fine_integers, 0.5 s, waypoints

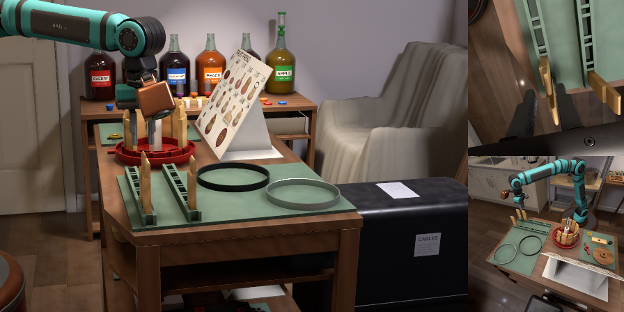R 531 -597 182, -1 -1 -100, 99 -13 -1, 26. Camera 154 -1996 594, 37 88 -30, 92 -39 1
53081,-59699,18181,23581,20749,-201,2574

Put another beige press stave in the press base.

53050,-59787,13571,23640,20621,-44,2574
